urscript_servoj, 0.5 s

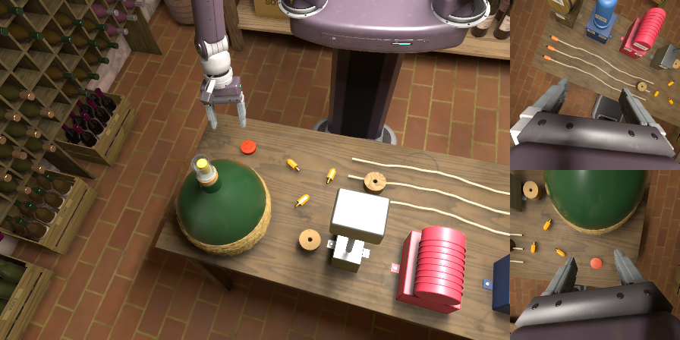R joints 34 24 24 121 101 14 35, 371 -337 224, 31 7 -95, 20 -98 -1, 69. L joints 49 -1 5 132 28 30 118, 307 394 408, 36 6 -93, 17 -99 0, 94. Torso joints 810. Base. Camera 895 -21 1037, -43 -23 -88, -24 96 -13
servoj([0.5998, 0.4260, 0.4264, 2.1092, 1.7590, 0.2459, 0.6063]) # right
rq_move(68) # right
servoj([0.8590, -0.0254, 0.0938, 2.3118, 0.4939, 0.5199, 2.0512]) # left
rq_move(0) # left
set_torso([0.810])
set_base([0.000, 0.000, 0.0000])

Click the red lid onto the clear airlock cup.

servoj([0.6696, 0.2358, 1.3286, 1.5223, 2.1046, 0.2984, 0.1728]) # right
rq_move(44) # right
servoj([0.8578, 0.0066, 0.0326, 2.3444, 0.4963, 0.5160, 2.0492]) # left
